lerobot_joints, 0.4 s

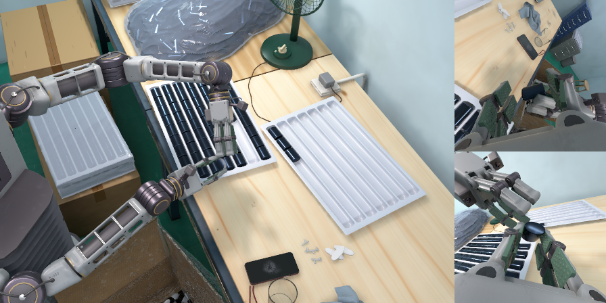R joints 65 -6 -64 67 -125 27 32, 663 354 177, 43 87 -23, 70 -48 -53, 33. L joints 63 64 -42 80 -70 77 25, 682 402 211, 41 -64 -65, 9 -68 72, 68. Torso joints 166. Camera 1043 -544 1432, -23 60 -77, 93 37 1
{"right_j1.pos": 64.7, "right_j2.pos": -6.4, "right_j3.pos": -64.1, "right_j4.pos": 67.3, "right_j5.pos": -124.8, "right_j6.pos": 26.8, "right_j7.pos": 32.1, "right_grip.pos": 29, "left_j1.pos": 63.4, "left_j2.pos": 64.5, "left_j3.pos": -42.2, "left_j4.pos": 79.6, "left_j5.pos": -69.8, "left_j6.pos": 76.7, "left_j7.pos": 25.5, "left_grip.pos": 61, "t1.pos": 166.3}

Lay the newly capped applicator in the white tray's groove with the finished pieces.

{"right_j1.pos": 64.7, "right_j2.pos": -6.4, "right_j3.pos": -64.1, "right_j4.pos": 67.3, "right_j5.pos": -124.8, "right_j6.pos": 26.9, "right_j7.pos": 32.2, "right_grip.pos": 0, "left_j1.pos": 63.0, "left_j2.pos": 63.2, "left_j3.pos": -42.8, "left_j4.pos": 79.5, "left_j5.pos": -70.6, "left_j6.pos": 75.4, "left_j7.pos": 25.7, "left_grip.pos": 61, "t1.pos": 166.3}
